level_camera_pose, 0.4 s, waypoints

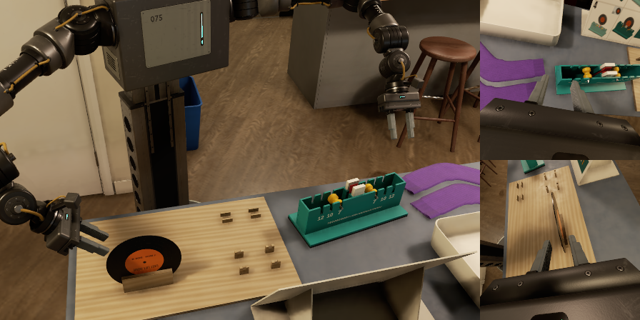R -281 773 695, 68 72 17, 25 0 -97, 34. L 500 742 1114, 11 74 -66, -99 0 -16, 43. Base. Camera 956, 2 61 79, 100 -3 0
R430693424568572517525500403034 L625686529511574434401500484043 B500500500

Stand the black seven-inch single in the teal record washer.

R437701426 L625686528
